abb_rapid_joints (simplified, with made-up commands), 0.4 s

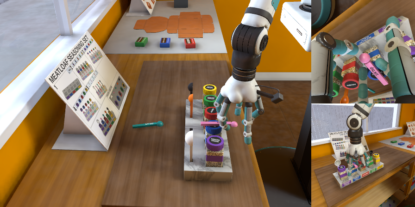R joints -52 41 103 -3 35 51, 399 422 131, 4 0 -100, 100 6 4, 44, tips 0 -26 139, 69 -22 155, 19 26 145, -19 26 145, -63 -20 151. Torso joints 756. Base. Camera 545 1164 660, 9 -84 -53, -100 -8 -4
MoveAbsJ [-52.1,40.7,102.8,-3.3,34.8,51.5], v10, fine, tool0;
g_MoveTo 44.1;
Set_thumb [0.0,-26.2,139.4];
Set_index [69.1,-22.3,154.5];
Set_middle [18.7,26.0,144.9];
Set_ring [-18.9,25.8,145.1];
Set_little [-62.6,-20.5,151.2];
Set_torso [755.9];
Set_base [0.0,0.0,0.0];

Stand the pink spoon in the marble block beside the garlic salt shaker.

MoveAbsJ [-49.9,36.4,112.7,8.0,17.7,43.1], v150, fine, tool0;
g_MoveTo 52.8;
Set_thumb [0.0,-34.7,147.0];
Set_index [69.0,-22.5,154.7];
Set_middle [20.7,28.0,146.9];
Set_ring [-20.1,27.7,145.7];
Set_little [-43.3,-14.1,150.5];
